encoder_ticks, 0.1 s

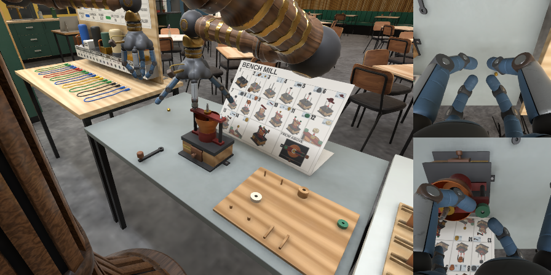R joints 20 64 -92 110 65 -96 45, 520 76 987, 0 0 -100, 71 70 0, 35, tips 0 -27 163, 143 0 160, 0 28 163, -141 0 161. L joints 81 82 -101 128 77 -87 3, 501 391 1049, 0 0 -100, -71 71 0, 31, tips 0 25 179, 25 0 179, 0 -25 179, -25 0 178. Torso joints 460. Base. Camera -72 -517 1343, 64 57 -52, 67 -74 0
2274,2779,997,3302,2782,952,2555,35,0,-27,163,143,0,160,0,28,163,-141,0,161,2965,2980,904,3503,2924,1062,2085,31,0,25,179,25,0,179,0,-25,179,-25,0,178,460,0,0,2048

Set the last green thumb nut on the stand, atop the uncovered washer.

2288,2810,1021,3333,2824,929,2559,35,0,-27,162,146,0,158,0,27,163,-146,0,158,2965,2980,904,3503,2923,1062,2086,31,0,25,178,25,0,179,0,-25,179,-25,0,179,460,0,0,2048
